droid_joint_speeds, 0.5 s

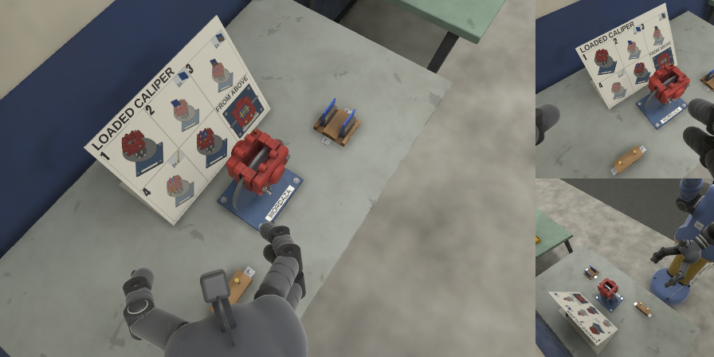R joints 153 0 -125 114 -65 11 -46, 735 37 506, 66 -27 -70, -49 -86 -12, 123, tips 0 -75 177, 15 71 178, -15 71 178. Torso joints 662. Base. Camera 636 44 926, 27 -27 -92, -73 -68 -1

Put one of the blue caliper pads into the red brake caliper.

[-0.18, 0.63, -0.07, 0.14, 0.31, -0.08, -0.01, 0.42, 0.000, 0.025, 0.000, 0.000, -0.037, -0.001, 0.000, -0.037, -0.001, 0.000, 0.000, 0.000, 0.000]
